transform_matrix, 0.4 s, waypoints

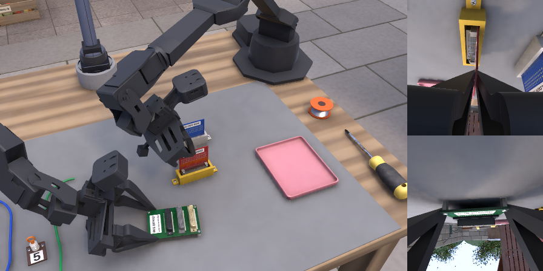R 492 43 17, 13 81 -58, -99 15 -1, 59. L 392 145 67, -6 59 -81, -99 -11 0, 0. Camera 887 15 583, -70 22 -68, 29 96 0
right matrix: -0.082 -0.989 0.125 0.492 -0.571 0.150 0.807 0.043 -0.817 -0.005 -0.577 0.017; gripper: 0.059
left matrix: 0.089 -0.994 -0.061 0.392 -0.803 -0.108 0.587 0.145 -0.590 -0.003 -0.808 0.067; gripper: 0.000

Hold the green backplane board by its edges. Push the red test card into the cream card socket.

right matrix: -0.087 -0.988 0.124 0.491 -0.565 0.152 0.811 0.041 -0.821 0.001 -0.571 0.017; gripper: 0.049
left matrix: 0.052 -0.998 -0.036 0.396 -0.802 -0.064 0.593 0.144 -0.594 -0.002 -0.804 0.097
